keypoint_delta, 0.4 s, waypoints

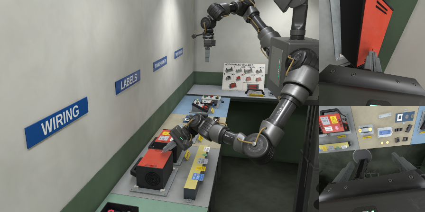R 286 254 1858, 0 100 0, 14 0 99, 110. L 26 611 1344, -72 66 19, -64 -75 17, 0. Base. Camera 1612, 0 28 96, 100 1 0

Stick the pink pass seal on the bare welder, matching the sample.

R501499499499501500499500500 L499501500505504499499497501 B500500500
